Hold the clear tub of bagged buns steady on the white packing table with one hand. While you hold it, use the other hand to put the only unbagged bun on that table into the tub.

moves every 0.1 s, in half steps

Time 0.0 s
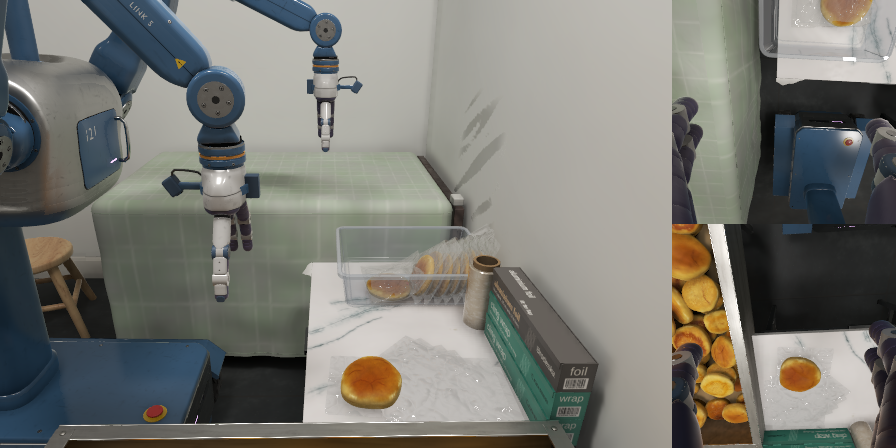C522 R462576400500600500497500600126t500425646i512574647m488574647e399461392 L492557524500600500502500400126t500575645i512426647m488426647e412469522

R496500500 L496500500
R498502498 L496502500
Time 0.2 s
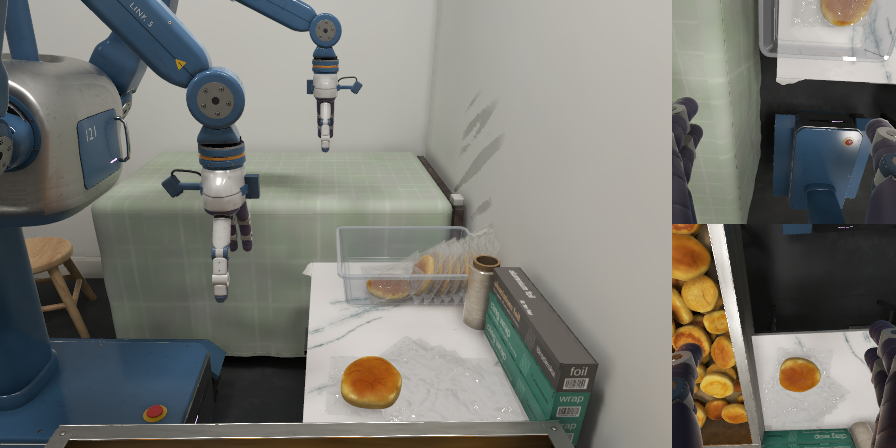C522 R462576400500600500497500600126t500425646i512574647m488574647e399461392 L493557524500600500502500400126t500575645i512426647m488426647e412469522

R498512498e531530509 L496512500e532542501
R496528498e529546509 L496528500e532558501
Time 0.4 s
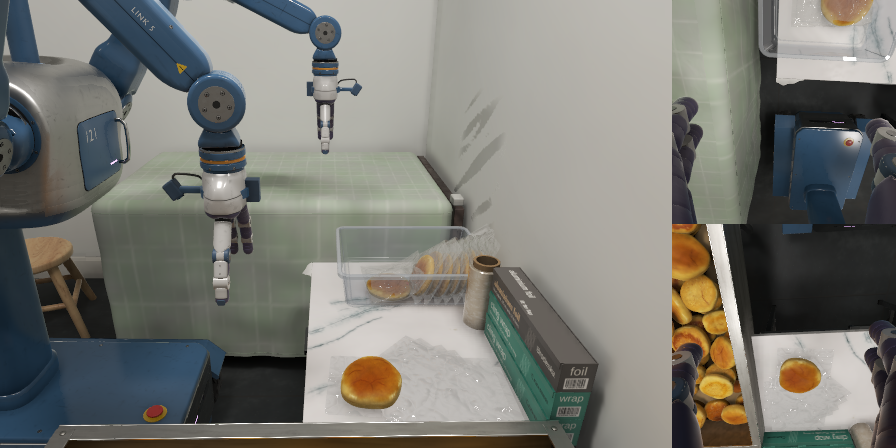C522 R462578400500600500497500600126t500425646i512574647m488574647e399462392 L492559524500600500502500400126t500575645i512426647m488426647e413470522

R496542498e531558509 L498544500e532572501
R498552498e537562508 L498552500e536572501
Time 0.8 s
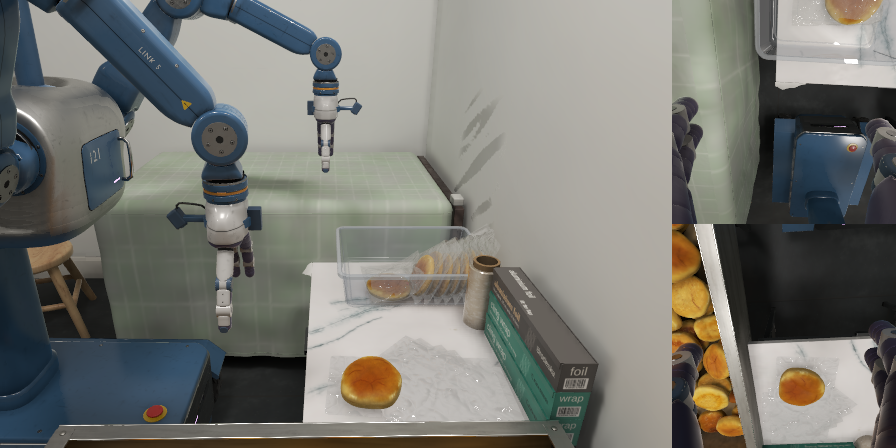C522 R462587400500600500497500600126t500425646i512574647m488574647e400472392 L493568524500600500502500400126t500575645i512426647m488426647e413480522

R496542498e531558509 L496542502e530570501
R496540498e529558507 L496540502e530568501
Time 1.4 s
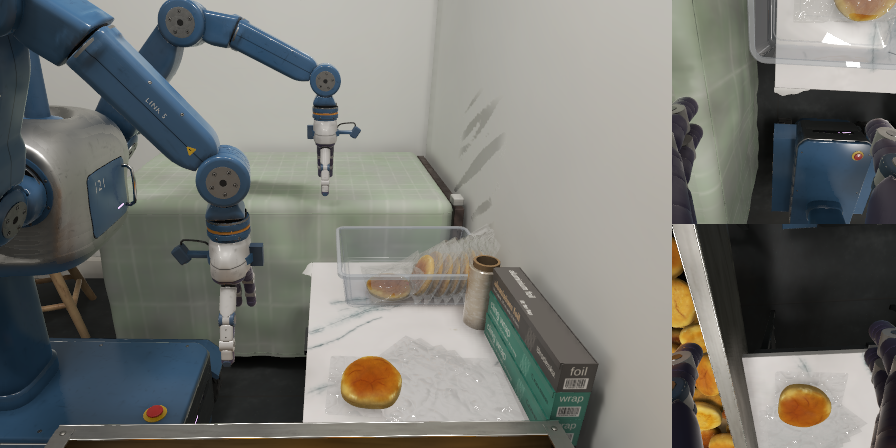C522 R462601400500600500497500600126t500425646i512574647m488574647e400486392 L492582524500600500502500400126t500575645i512426647m488426647e413494522

R498530498e521554508 L498530500e528566501
R498518500e521542510 L496518500e526554500
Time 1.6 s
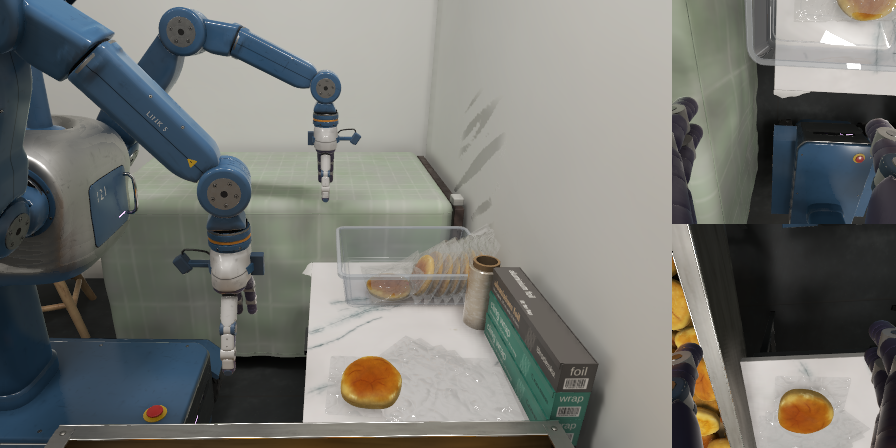C522 R462605400500600500497500600126t500425646i512574647m488574647e400490392 L493586524500600500502500400126t500575645i512426647m488426647e413498522

hold
hold
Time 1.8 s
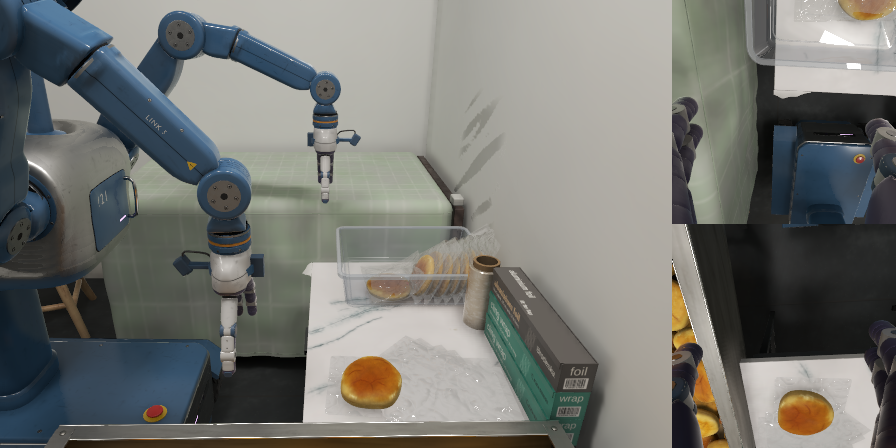C522 R462606400500600500497500600126t500425646i512574647m488574647e399492392 L492586524500600500502500400126t500575645i512426647m488426647e413500522

hold
hold
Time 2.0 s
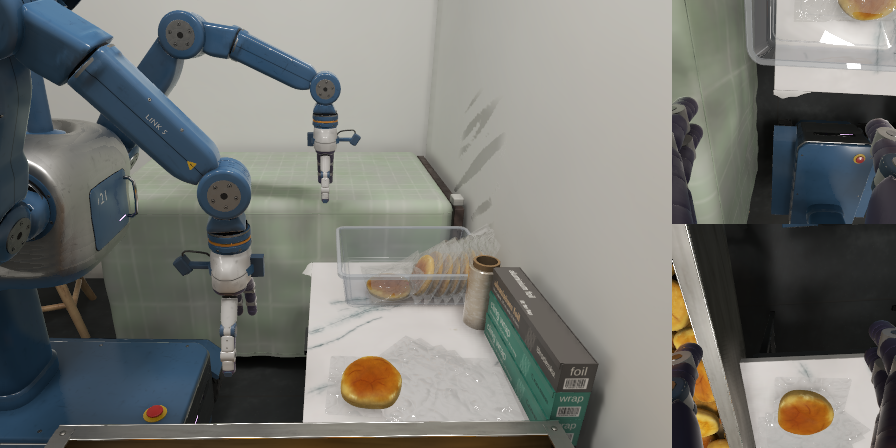C522 R462606400500600500497500600126t500425646i512574647m488574647e399492392 L492587524500600500502500400126t500575645i512426647m488426647e413500522

hold
R504500496502508500500t500503501i500498501m500498501 L500502500500508500500t500488500i500512500m500512500
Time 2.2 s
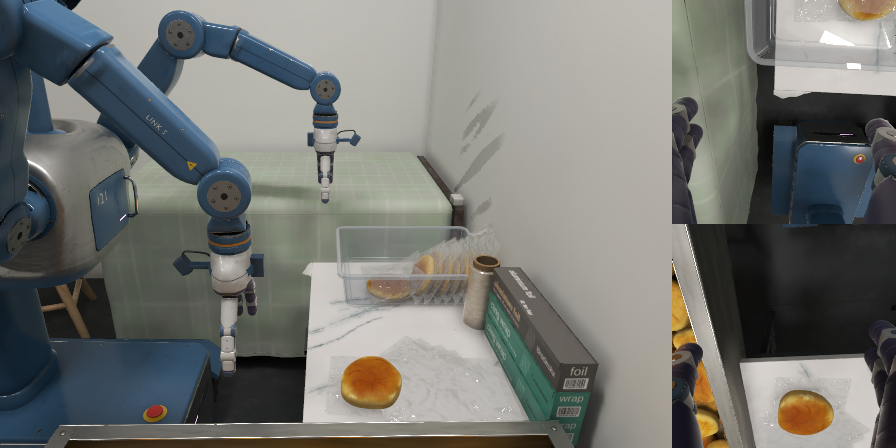C522 R462606400500600500498500600126t500425646i512574647m488574647e399492392 L492587524500600500502500400126t500575646i512426647m488426647e413500522

R514500495504516502500t500508503i500494502m500494502 L502504500500516498500
R526502496505524507500t500504501i500497501m500497501 L504508500500524498500t500489500i500511500m500511500
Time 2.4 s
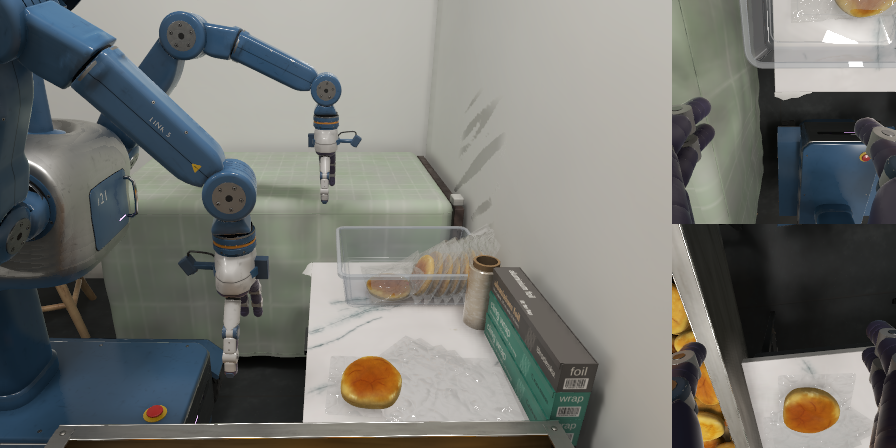C522 R463606400499600501503499600126t500428647i512572647m488572647e400492391 L493587524500600500497500400114t500566646i512435647m488435647e413500522

R535502495507532507500t500509503i500493502m500493502 L504510502502532498500t500493499i500510499m500510499
R541502496509536507500t500496498i500503499m500503499 L506514503502536500500t500494500i500511500m500511500
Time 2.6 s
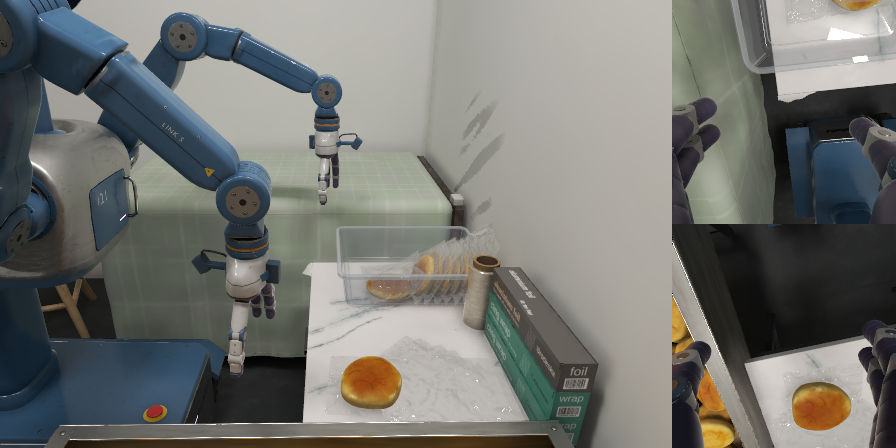C522 R467606400497600504514496599121t500431648i512569648m488569648e404494390 L494588525501600500486500401105t500562646i512440647m488440647e414500522

R541504494509536507500 L506514501500536500500t500494500i500511500m500511500
R539504494509536507500i500504498m500504498 L506512501500536498500t500494500i500512500m500512500
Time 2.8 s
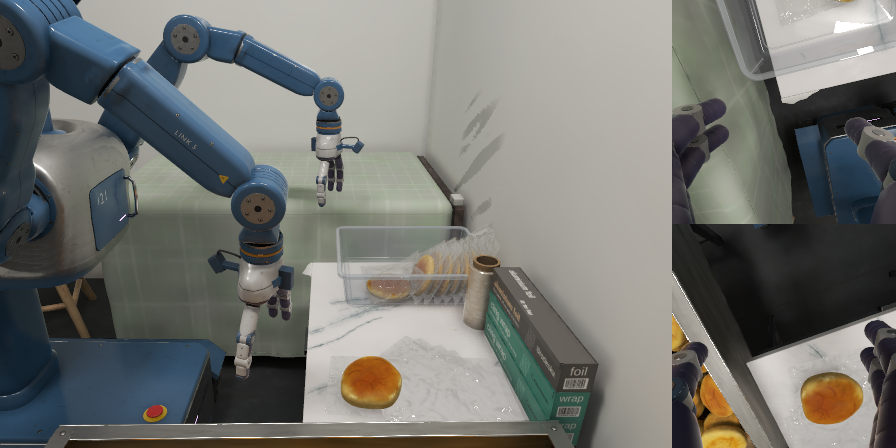C522 R471607399495600508526493596124t500429647i512571648m488571648e408497389 L495590525500600501473501404094t500558646i512447647m488447647e415502522

R539502496509538507500 L506512501500536498500t500493500i500512500m500512500
R539502496509536507500 L504512500502536498500t500492500i500512500m500512500
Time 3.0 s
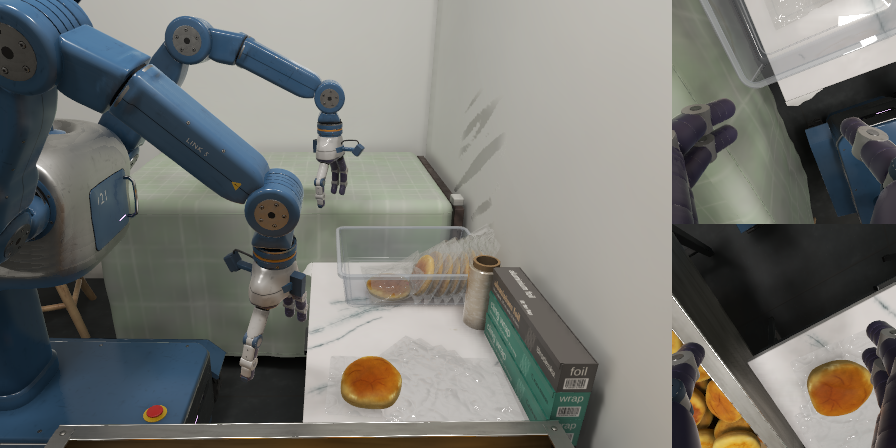C522 R476607399493599512540491591126t500427646i512572647m488572647e411500387 L496591525501600501461501408083t500554646i512454647m488454647e416502522

R539504496507536507500 L504512500502536498500t500492500i500505500m500505500
R539504496507536507500 L504512500500536498500t500491500i500505500m500505500
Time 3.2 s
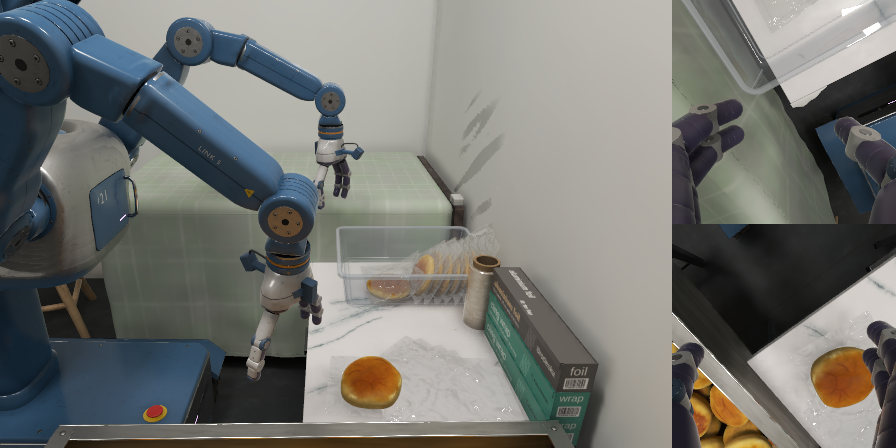C522 R481608398492598517554490583126t500426645i512572647m488572647e415503387 L496593525502600501446502416071t500548646i512460647m488460647e417503522

R539502496509536507500 L504514500500536498500t500491500i500504500m500504500
R537504495509536507500 L504514502500536500500t500491500
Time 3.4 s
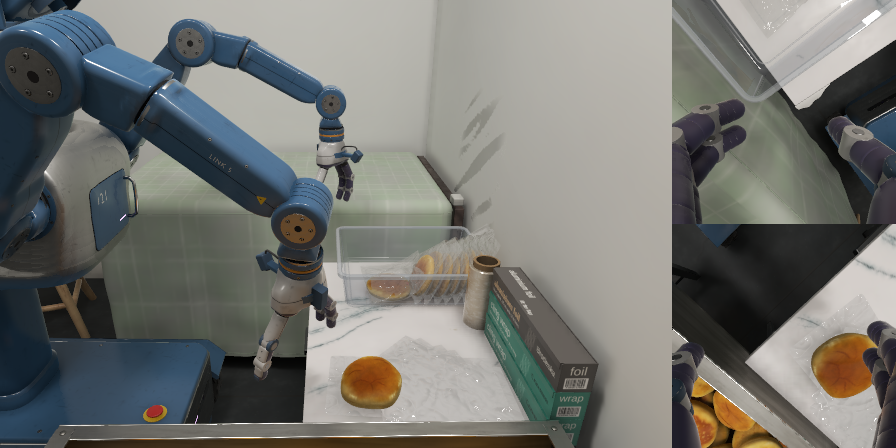C522 R484608398492598520562489578126t500426645i512572647m488572647e418505386 L497594525502600501439502421066t500544646i512462647m488462647e417503522

R539504494509538507500 L504514502502536500500t500498500i500504500m500504500
R539504496509536507500 L504512500502536498500t500487498i500512498m500512498
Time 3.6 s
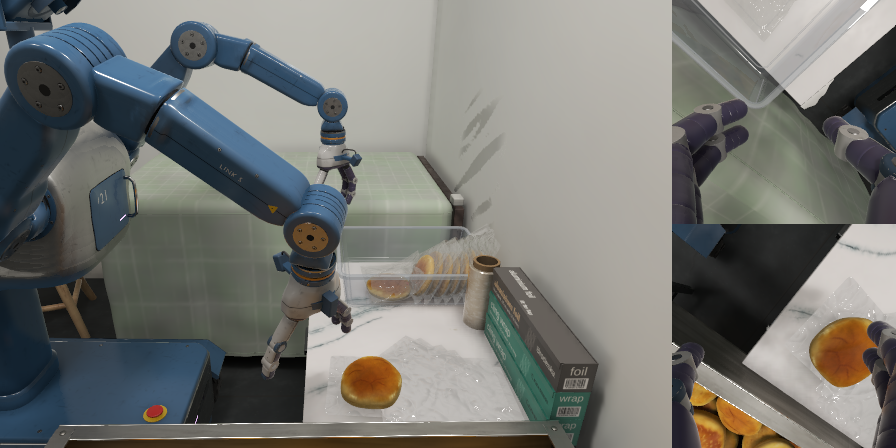C522 R490609398492596526574488566126t500426645i512572647m488572647e421509385 L498596525502600501427503432059t500540646i512464647m488464647e419504522

R537504495509536507500 L504514500500536498500t500495499i500503499m500503499
R537504495507536507500 L504514500500536498500t500498500i500498500m500498500
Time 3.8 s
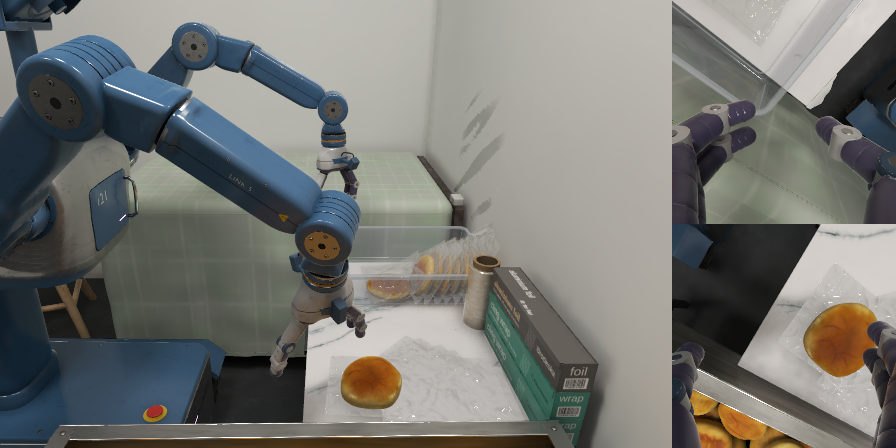C522 R494609397493595530583489555126t500426645i512572647m488572647e424512384 L499598525503600501418503443047t500534645i512469646m488469646e419505522

R537504495507536507500 L502514502500536498500
R538504498510536505500 L502512500502536498500
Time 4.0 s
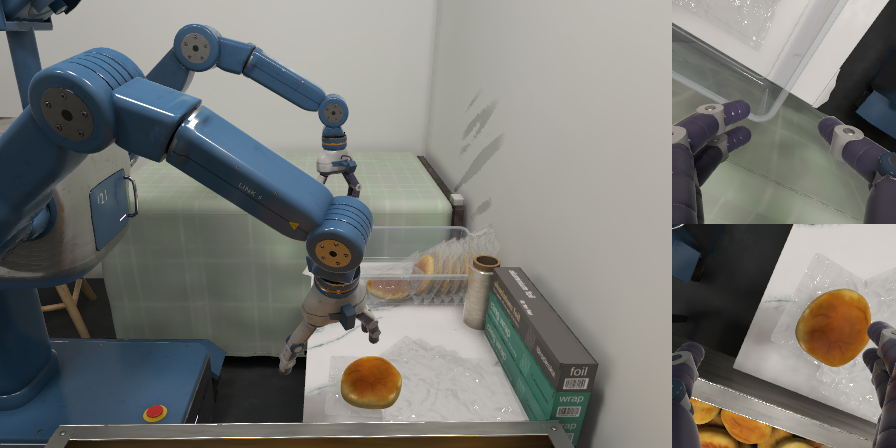C522 R497610397494595532588490547126t500426645i512572647m488572647e426515384 L499599525504600501413504451053t500536645i512466646m488466646e420506523

R536506497510536505500 L502512500502536498500
R536506497509538507500 L502514500502536500500
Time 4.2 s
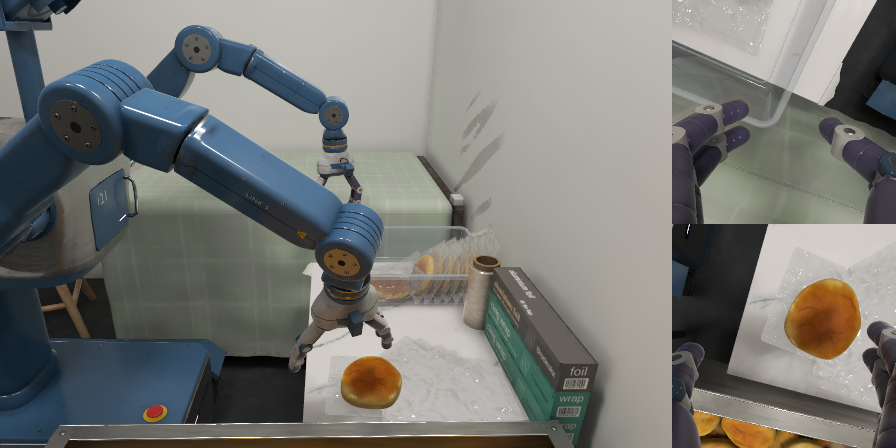C522 R503611397497593537594491531126t500426645i512572647m488572647e428518384 L500601525504600501406505466055t500536646i512465646m488465646e421506523

R536506497509538507500 L500516502500536500500
R534508499507536507500 L500514500500536498500
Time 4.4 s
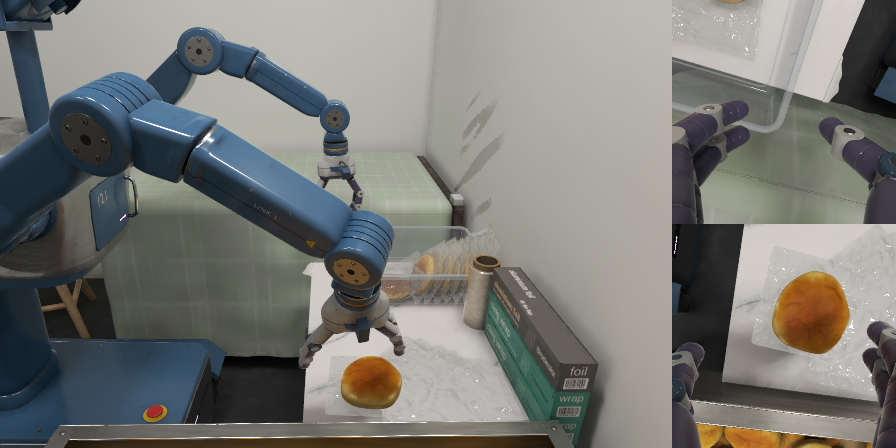C522 R507611397499592540598493518126t500426645i512572647m488572647e431521383 L500603525504600500402504478055t500536646i512465646m488465646e421507523

R532510499507536507500 L498514500500536498500
R524510500508530505500 L498512500500530498500
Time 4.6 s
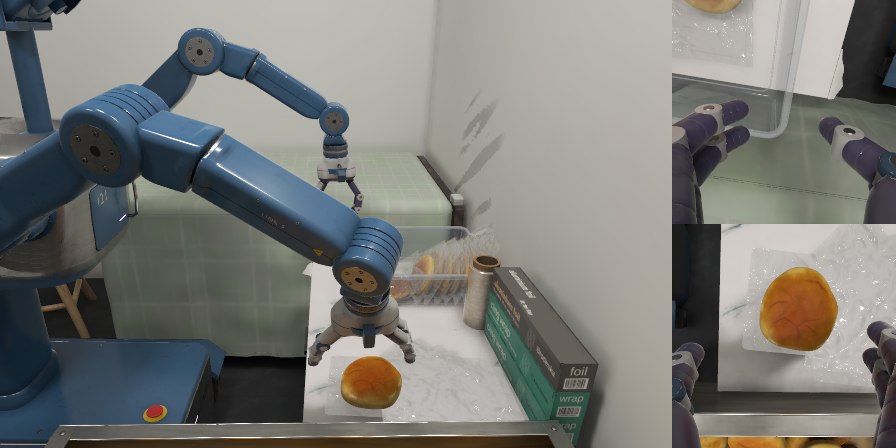C522 R509612397501591542599495509126t500426645i512572647m488572647e433524384 L500604525505600500401505488055t500536646i512465646m488465646e422508523

R516508501506522503500 L498508502500522500500
R506504503 L498502500
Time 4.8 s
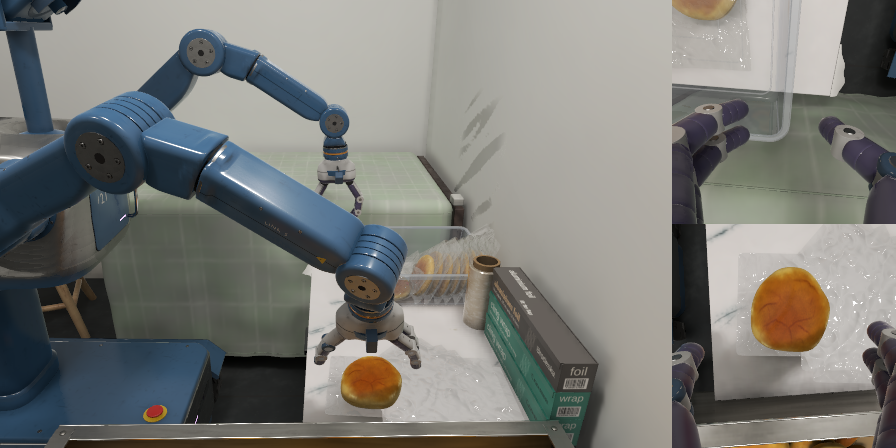C522 R512613397503590544600496501126t500426645i512572647m488572647e434526383 L501605525505600500400505496055t500536646i512465646m488465646e422508523

R500500500500504500500
hold
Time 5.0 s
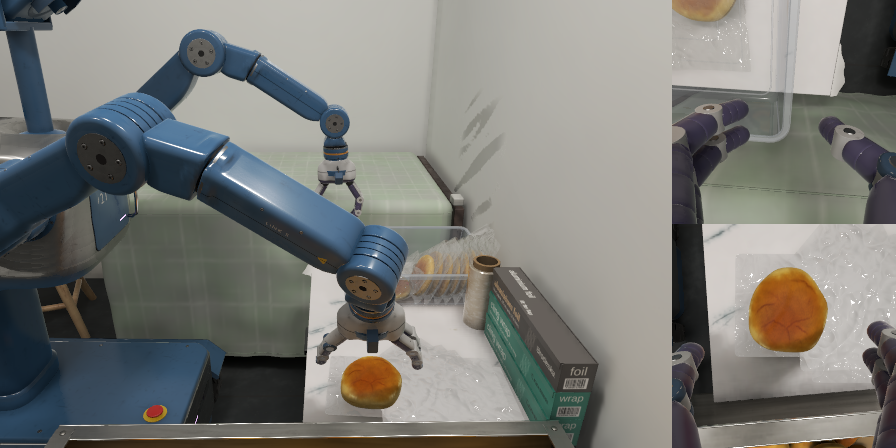C522 R512614397504590544600496499126t500426645i512572647m488572647e434527384 L501605525505600500400505498055t500536646i512465646m488465646e422508523

hold
hold
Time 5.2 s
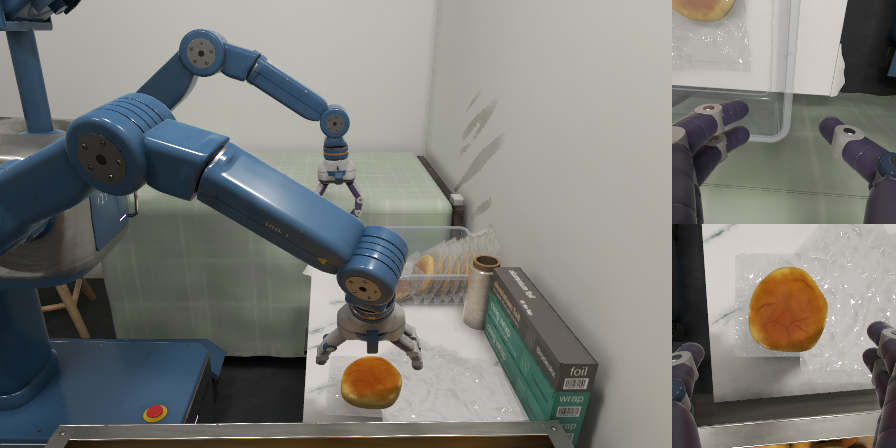C522 R512614397504590544600496499126t500426645i512572647m488572647e434527384 L501605525505600500400505497055t500536646i512465646m488465646e422508523

hold
R494496499 L496498502
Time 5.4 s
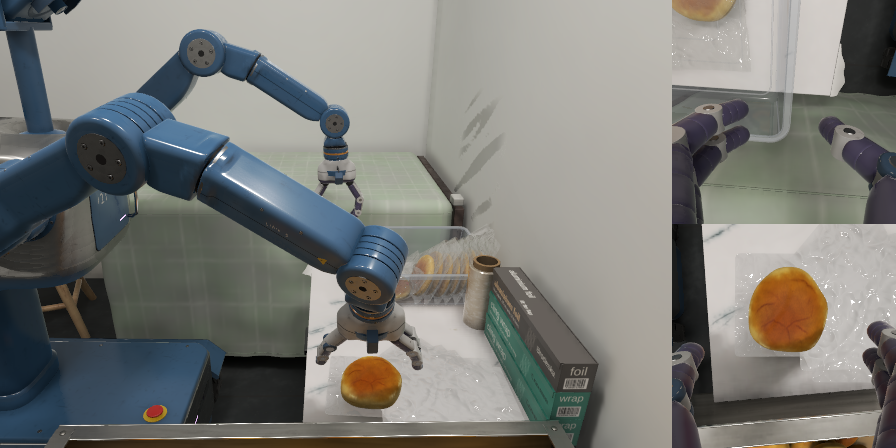C522 R512614397504590544600496499126t500426645i512572647m488572647e434527384 L501605525505600500400505497055t500536646i512465646m488465646e422508523

R492496499 L494496501
hold
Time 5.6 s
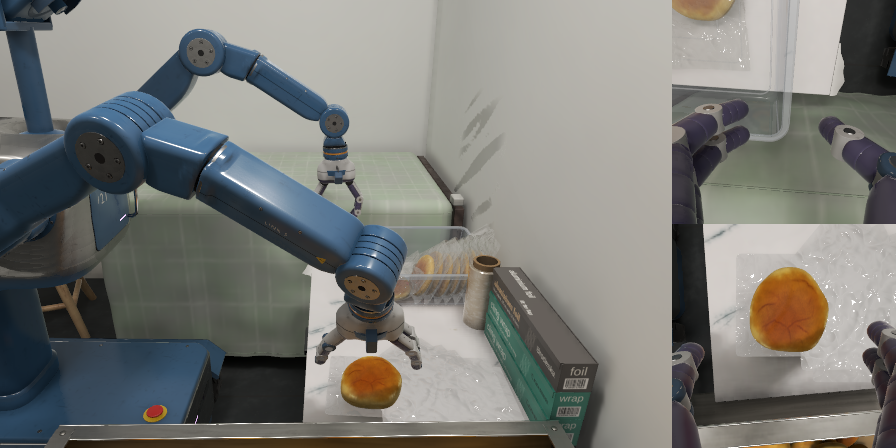C522 R512614397504590544600496499126t500426645i512572647m488572647e434526383 L500605526505600500400505497055t500536646i512465646m488465646e422508523

hold
hold
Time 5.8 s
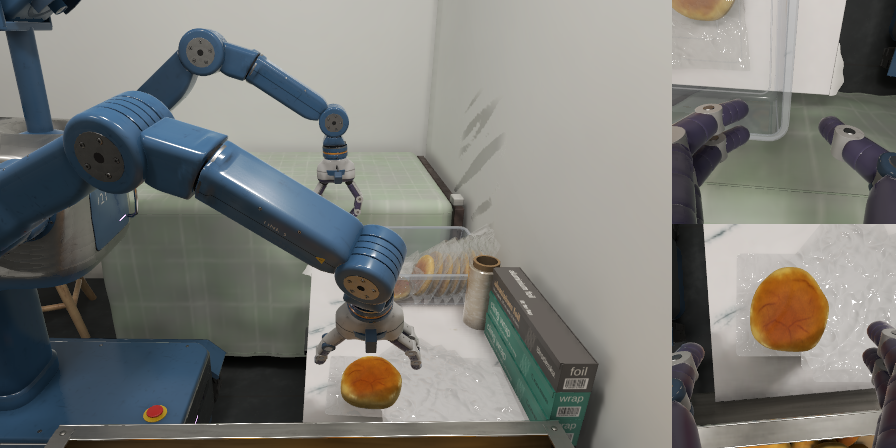C522 R512614397504590544600496499126t500426645i512572647m488572647e434526383 L500605526505600500400505497055t500536646i512465646m488465646e422508523

R497506506t500501500 L498512500500502500500t500495500i500505500m500505500
R499516512t500505501i500497501m500497501 L500528500
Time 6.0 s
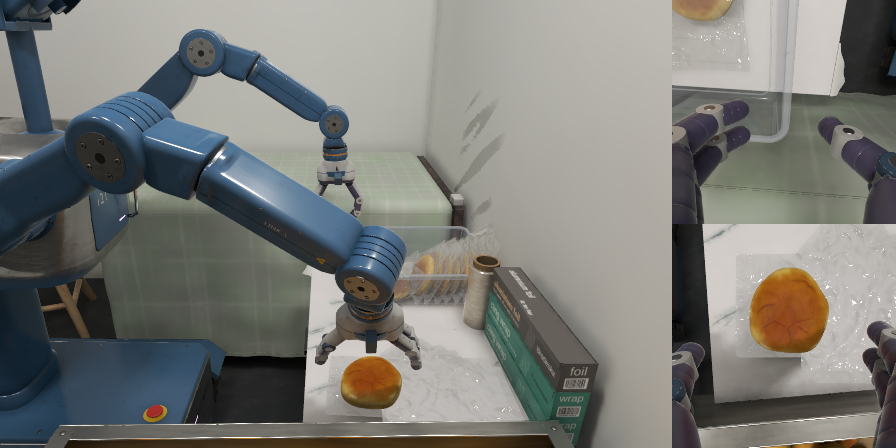C522 R512614398504590544600496499126t500427646i512572647m488572647e434526384 L500607525505600500400505498051t500535646i512466646m488466646e422508523

R500530518t500501500i500499500m500499500 L502548500500502500500t500495500
R500540522t500504501i500496501m500496501 L502560500502502498500t500495500i500505500m500505500
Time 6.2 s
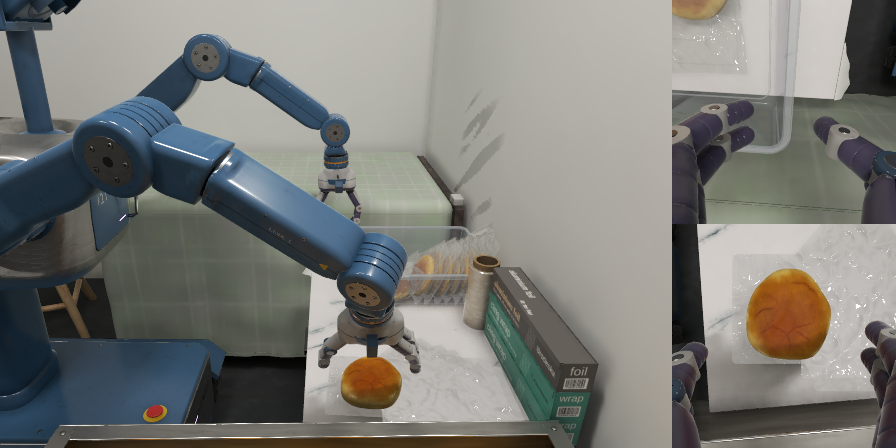C522 R513618400504590544600496499124t500429646i512571647m488570647e435528385 L501612526505600500400505499046t500532646i512469646m488469646e424511523

R500542522t500499500i500500499m500500499 L502558500t500495500i500505500m500505500
R500544524 L500548500500502498500t500495500i500505500m500505500
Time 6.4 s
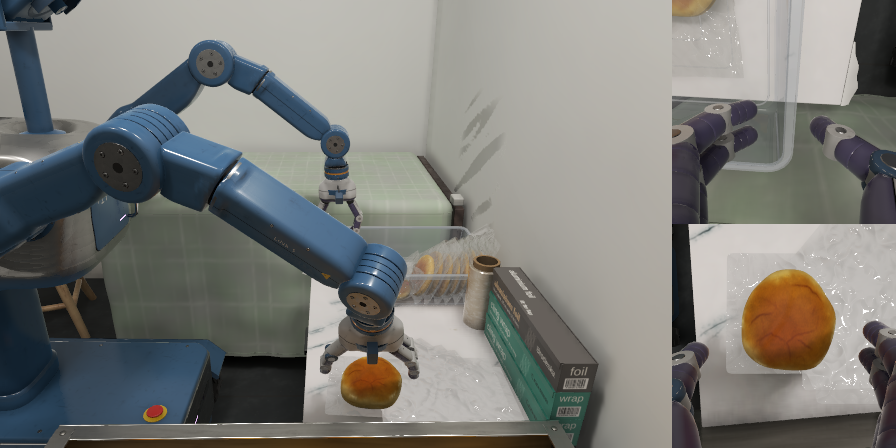C522 R513622401504590544600496499122t500430646i512569647m488569647e437530386 L501617526505600501400505499041t500529646i512471646m488471646e427513523

R502542524t500498499i500502499m500502499 L500534500t500495500i500505500m500505500
R500542524i500501500m500501500 L498524500t500495500i500505500m500505500
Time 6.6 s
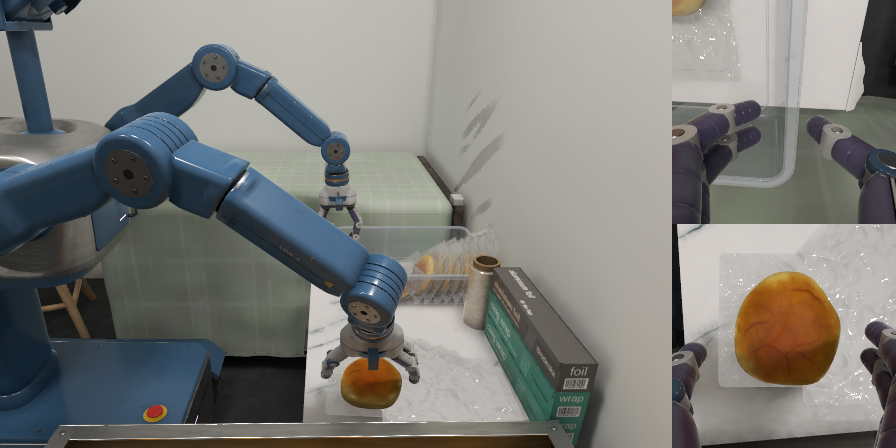C522 R513626404504590543600496499124t500429646i512570646m488570646e438533388 L502621526505600500400505500036t500526646i512474646m488474646e428515523

R500536520502502498500 L500512500500500500500t500495500i500505500m500505500
R500528518 Lt500495500i500505500m500505500
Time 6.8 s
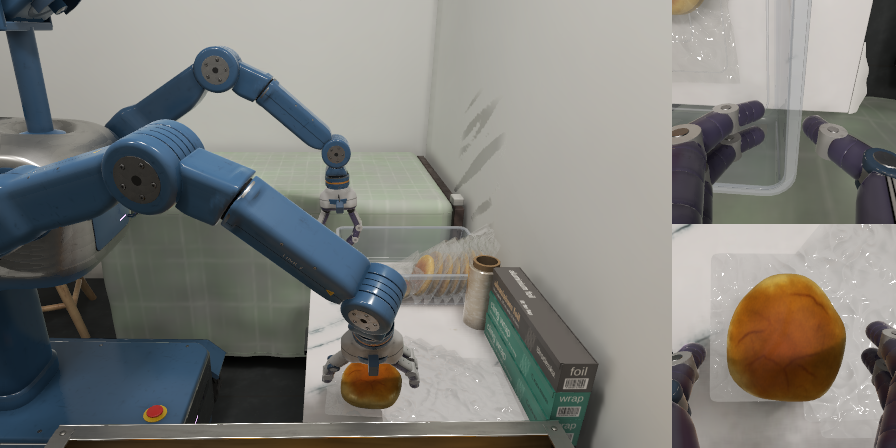C522 R514631407504590544600496498126t500428645i512571646m488571646e440535390 L502623526505600500400505500028t500523646i512478646m488478646e429517523

R499520514 Lt500495500i500505500m500505500
R497514508 Lt500495500i500505500m500505500
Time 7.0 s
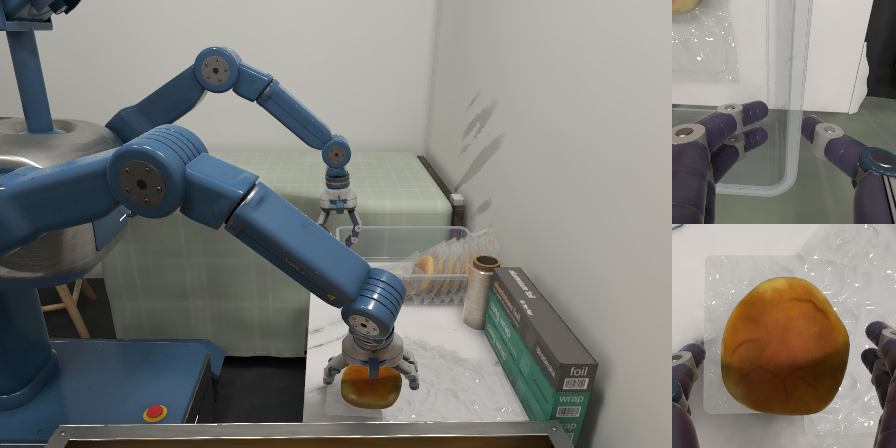C522 R514633408504590544600496498126t500428645i512571647m488571647e441537391 L502623526505600500400505500022t500520646i512480646m488480646e429517523

R496508504 Lt500495500i500505500m500505500
Lt500495500i500505500m500505500
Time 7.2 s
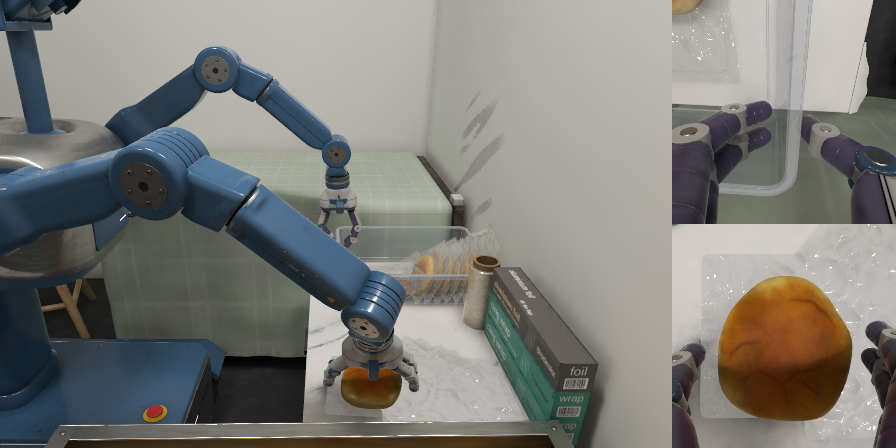C522 R514634408504590544600496498126t500428645i512571647m488571647e441537391 L502623526505600500400505500017t500517646i512483646m488483646e429517523

Lt500495500i500505500m500505500
R496496500 Lt500495500i500505500m500505500
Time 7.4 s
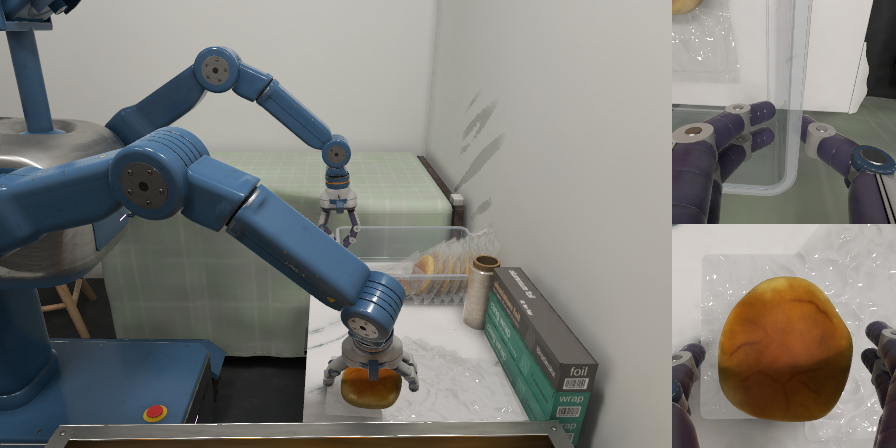C522 R514634408504590544600496498126t500428645i512571647m488571647e441537391 L502623526505600500400505500012t500515646i512485646m488485647e429517523

L496498500t500495500i500505500m500505500
Lt500495500i500505500m500505500
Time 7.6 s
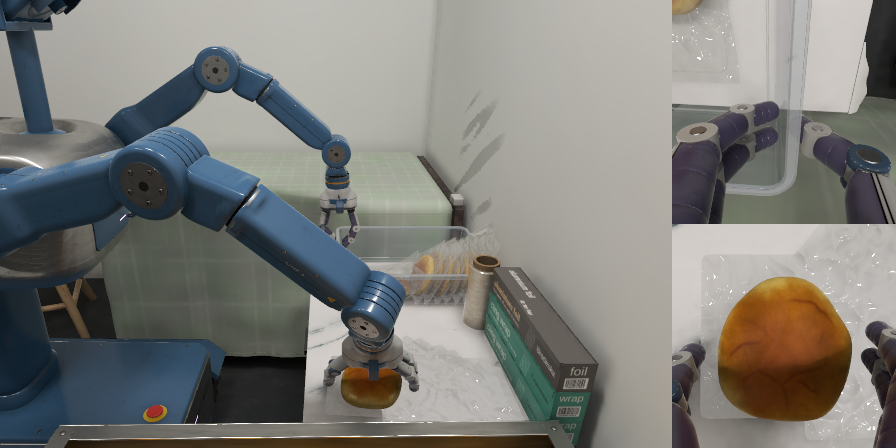C522 R514634408505590544600496498126t500428645i512571647m488571647e441537391 L502623526505600500400505500007t500512646i512488647m488488647e429517523

Lt500495500i500505500m500505500
Lt500495500i500505500m500505500
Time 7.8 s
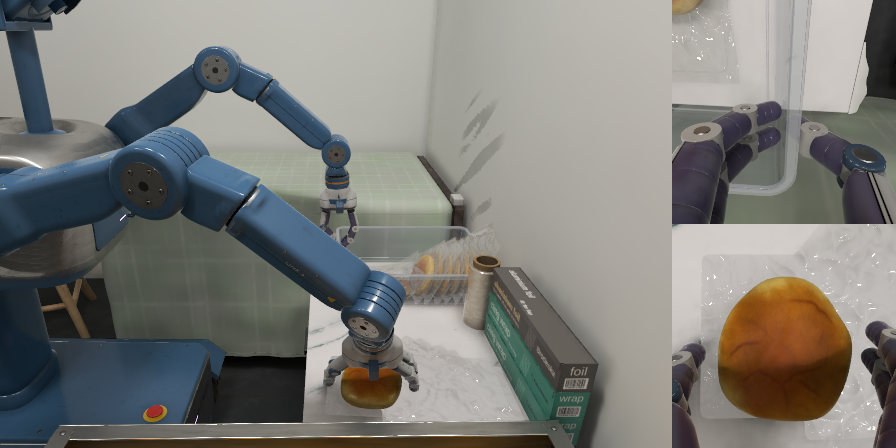C522 R514634408505590544600496498126t500428645i512571647m488571647e441537391 L502623526505600500400505500002t500509646i512490647m488490647e429517523

Lt500498499i500502499m500502499
Lt500494496i500505497m500504497
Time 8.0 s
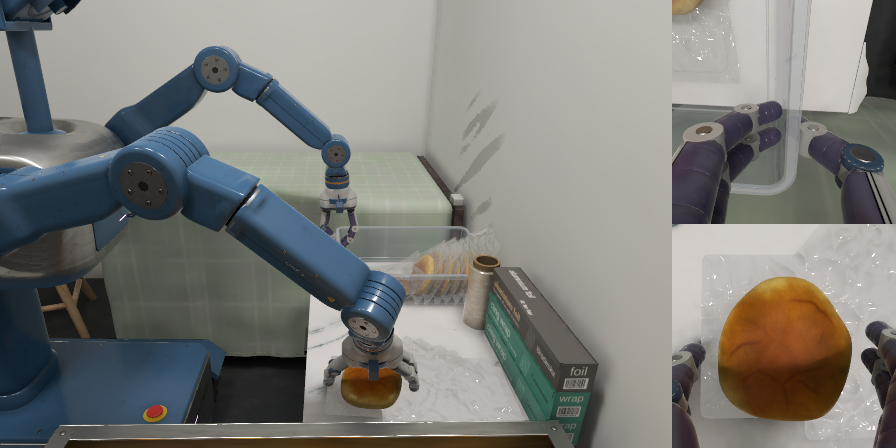C522 R514634408505590544600496498126t500428645i512571647m488571647e441537391 L502623526506600500400506500002t500509646i512490647m488491647e429516523

Rt500506500i500494500m500494500 Lt500490494i500508496m500507496
R496500500498498500500t500513500i500488500m500488500 Lt500490495m500508496
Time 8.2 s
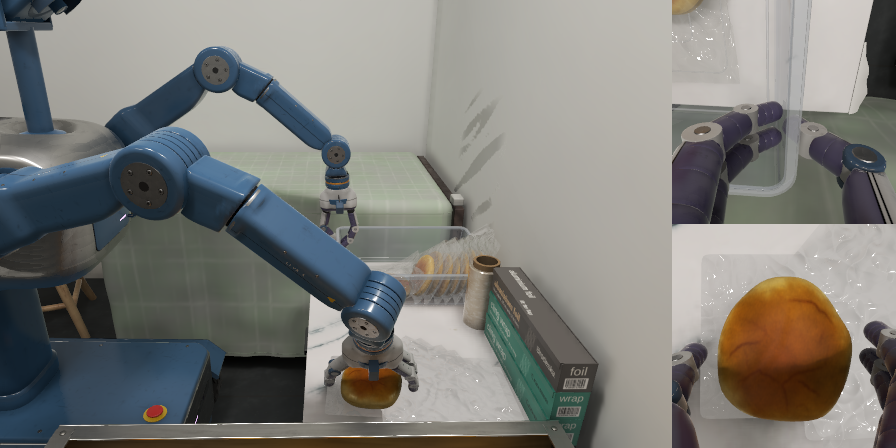C522 R515634408504590544600496498119t500431646i512567647m488567647e441537391 L502623526505600500400505500000t500507645i512491646m488491646e429517523

R494500499t500512500i500488500m500488500
Rt500509500i500489500m500489500 Li500508497
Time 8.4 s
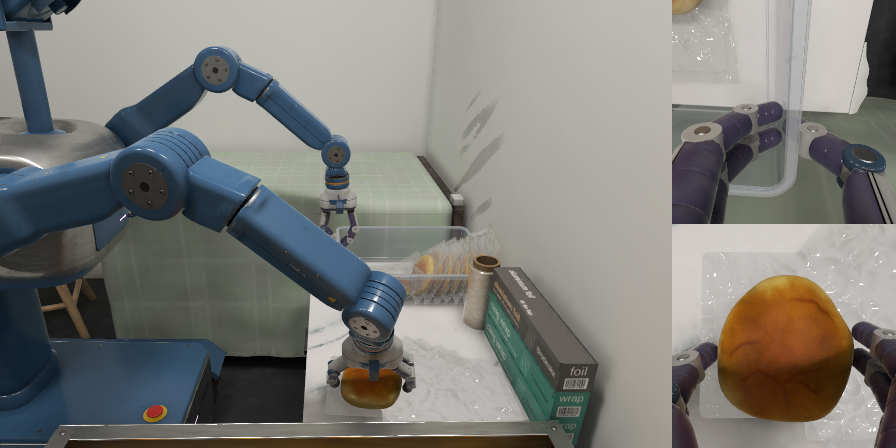C522 R514635408504590544600496499104t500439646i512560647m488560647e441538391 L502623526506600500400506500000t500507645i512491646m488491646e429517523

Rt500505500i500489500m500489500
R496498500t500504500i500488500m500488500
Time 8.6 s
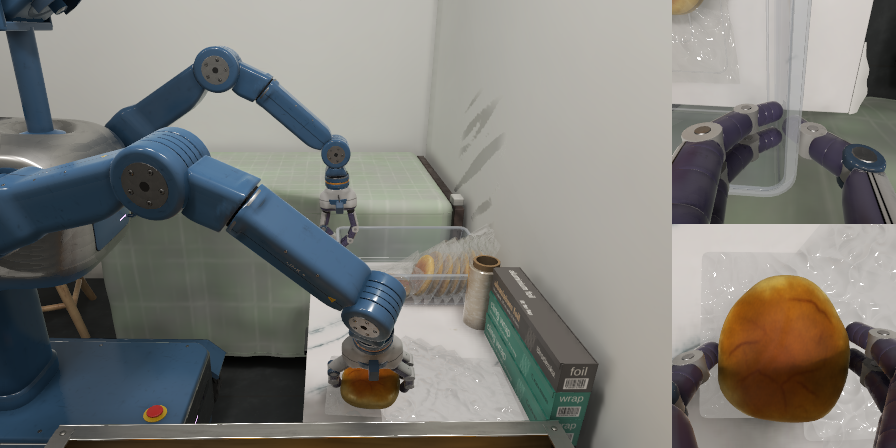C522 R514635408504590544600496499094t500442646i512553647m488553647e441538391 L502623526506600500400506500000t500507645i512491646m488491646e429517523

Rt500505500i500488500m500488500
Rt500508500i500490500m500490500
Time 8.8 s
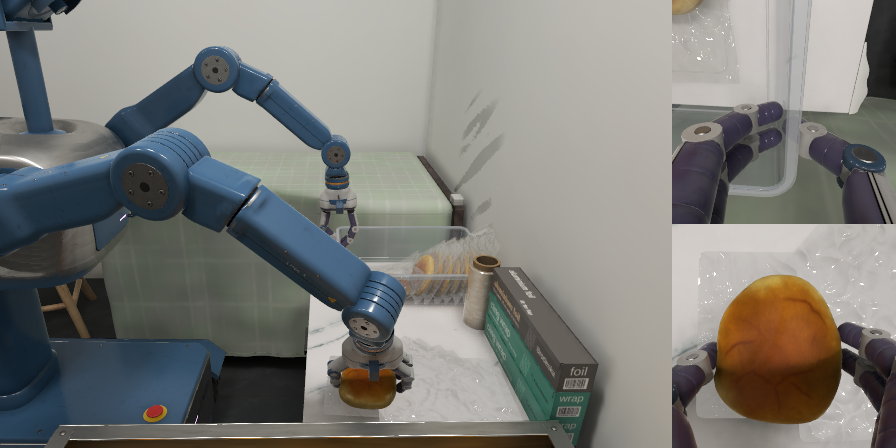C522 R514635408504590544600496499086t500444646i512547647m488547647e441538391 L502623526506600500400506500000t500507645i512491646m488491646e429516523

Rt500509500i500495500m500495500
Rt500510500i500495500m500496500
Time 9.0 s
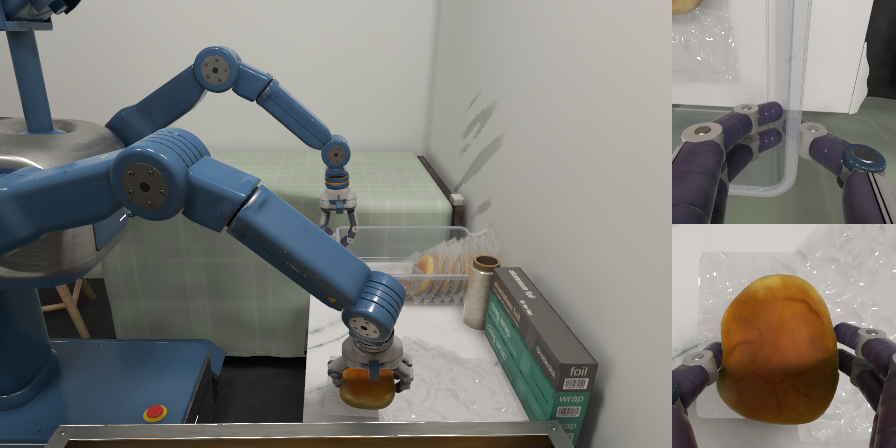C522 R514635408504590544600496499081t500447645i512545647m488545647e441538391 L502623526506600500400506500000t500507645i512491646m488491646e429516523

Rt500507500i500499500m500499500
Rt500502500i500496500m500496500
